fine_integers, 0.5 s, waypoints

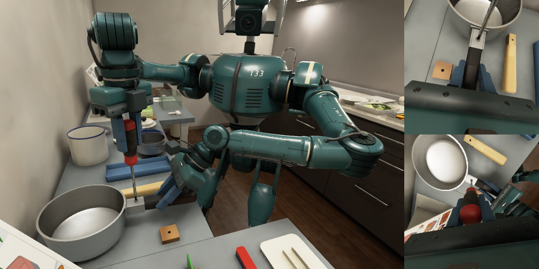R 559 -77 1075, 0 2 -100, -100 6 0, 29. L 517 -38 908, 49 -46 -74, -68 -73 1, 27. Base. Camera 859 244 1280, -82 -41 -40, -47 88 3
55947,-7721,107506,-21515,22758,218,2914,51653,-3841,90845,25161,-9911,9656,2730,0,0,0

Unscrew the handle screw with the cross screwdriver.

55770,-7753,107013,-29759,10235,15,122,51725,-3805,90870,25163,-9860,9710,0,0,0,0
